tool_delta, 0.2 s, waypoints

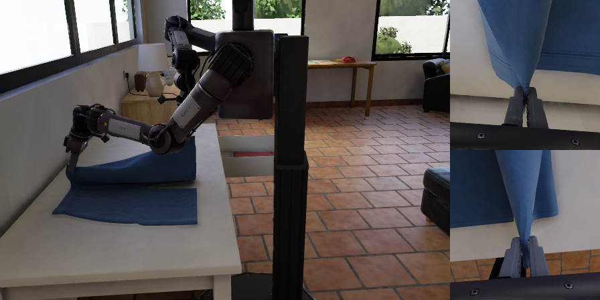R -146 404 1391, 0 100 0, -6 0 100, 10. L -566 493 1331, -35 94 -2, 6 0 -100, 5. Base. Camera 771, -1 31 95, 100 2 0

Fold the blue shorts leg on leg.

R500501500500500500496 L500499500500500500495 B491547500
